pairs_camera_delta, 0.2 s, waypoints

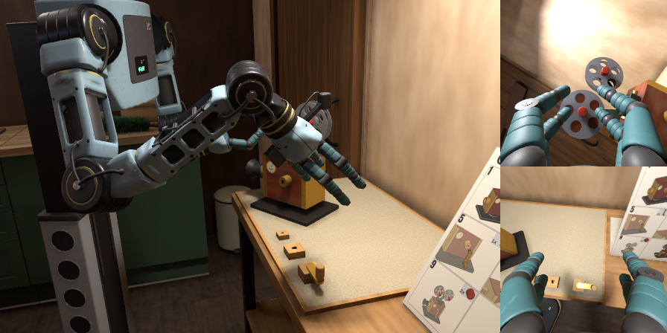R 138 21 714, 64 63 44, 35 27 -90, 110, tips 19 -63 131, 19 63 131, -19 63 131, -19 -64 131. L 17 -110 1002, 93 -37 1, 37 92 -10, 36, tips 19 27 131, 19 -26 131, -19 -26 131, -19 25 131. Base. Camera 456, -5 -95 -31

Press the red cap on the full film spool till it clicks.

R: position x=+0 y=+0 z=+0 rotation rx=-0.1 ry=+0.0 rz=+0.0 grip=+1 thumb thumb_x=+0 thumb_y=-1 thumb_z=+0 index index_x=+0 index_y=+0 index_z=+0 middle middle_x=+0 middle_y=+0 middle_z=+0 ring ring_x=+0 ring_y=+0 ring_z=+0 | L: position x=-3 y=+1 z=-3 grip=-1 thumb thumb_x=+0 thumb_y=+0 thumb_z=+0 index index_x=+0 index_y=+0 index_z=+0 middle middle_x=+0 middle_y=+0 middle_z=+0 ring ring_x=+0 ring_y=+0 ring_z=+0 | base forward=+0 left=+0 turn_left=+0.0
